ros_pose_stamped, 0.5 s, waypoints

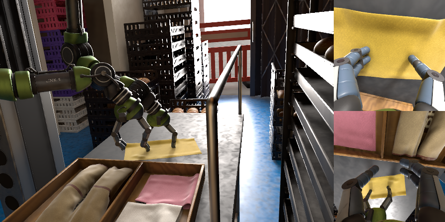R 349 -34 116, 0 0 -100, -97 -26 0, 46, tips 0 -32 146, 12 31 146, -12 31 146. L 369 171 18, -1 0 -100, 94 35 -1, 84, tips 0 51 146, 12 -50 147, -12 -50 147. Base. Camera 719 -800 470, -29 91 -29, 96 28 -8
right_pose: {position: {x: 0.3493, y: -0.0344, z: 0.1163}, orientation: {x: 0.794, y: -0.608, z: -0.001, w: 0.002}}
right_gripper: {position: 0.0459}
right_thumb: {thumb_x: 0.0000, thumb_y: -0.0323, thumb_z: 0.1458}
right_index: {index_x: 0.0115, index_y: 0.0307, index_z: 0.1465}
right_middle: {middle_x: -0.0115, middle_y: 0.0308, middle_z: 0.1464}
left_pose: {position: {x: 0.3689, y: 0.1714, z: 0.0180}, orientation: {x: -0.570, y: -0.822, z: 0.005, w: 0.004}}
left_gripper: {position: 0.0844}
left_thumb: {thumb_x: 0.0000, thumb_y: 0.0514, thumb_z: 0.1455}
left_index: {index_x: 0.0115, index_y: -0.0500, index_z: 0.1467}
left_middle: {middle_x: -0.0115, middle_y: -0.0502, middle_z: 0.1467}
base: {forward: 0.0000, left: 0.0000, turn_left: 0.000}

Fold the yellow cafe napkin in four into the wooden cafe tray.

right_pose: {position: {x: 0.3616, y: 0.0121, z: 0.1091}, orientation: {x: 0.807, y: -0.591, z: -0.001, w: 0.002}}
right_gripper: {position: 0.0461}
right_thumb: {thumb_x: 0.0000, thumb_y: -0.0324, thumb_z: 0.1457}
right_index: {index_x: 0.0115, index_y: 0.0308, index_z: 0.1464}
right_middle: {middle_x: -0.0115, middle_y: 0.0309, middle_z: 0.1464}
left_pose: {position: {x: 0.3653, y: 0.1804, z: 0.0416}, orientation: {x: -0.571, y: -0.821, z: 0.006, w: 0.005}}
left_gripper: {position: 0.0528}
left_thumb: {thumb_x: 0.0000, thumb_y: 0.0367, thumb_z: 0.1455}
left_index: {index_x: 0.0115, index_y: -0.0365, index_z: 0.1467}
left_middle: {middle_x: -0.0115, middle_y: -0.0367, middle_z: 0.1467}
base: {forward: 0.0000, left: 0.0001, turn_left: 0.000}
